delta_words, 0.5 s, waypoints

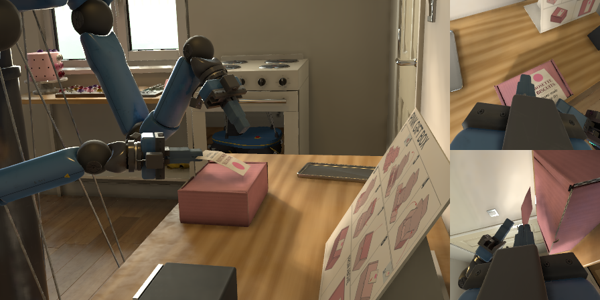R -77 306 1165, 98 7 18, -7 100 2, 0. L 29 253 1206, 43 74 -51, -76 0 -65, 0. Base. Camera 435, -1 25 97, 100 4 0

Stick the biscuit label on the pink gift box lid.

R left 3 down 28 tipleft 2 open 1 L left 9 down 45 near 39 tipaway 6 tipleft 5 B500500500
